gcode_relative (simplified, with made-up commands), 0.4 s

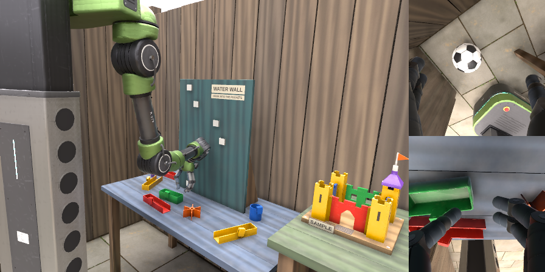R 481 -219 84, -22 6 -97, -29 -96 1, 41, tips 0 -29 146, 12 28 147, -12 28 147. L 439 590 86, 3 3 -100, 48 -88 -1, 126, tips 0 75 145, 12 -74 147, -12 -74 147. Base. Camera -662 -720 588, 93 32 -18, 33 -94 4

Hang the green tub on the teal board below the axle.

T1 G91 G1 X1.2 Y2.2 Z-6.4 A-0.1 B0.0 C0.6 S20.8
T1 M100 (thumb) 0.0 3.0 -0.1
T1 M100 (index) 0.0 -2.6 -0.1
T1 M100 (middle) 0.0 -2.6 -0.1
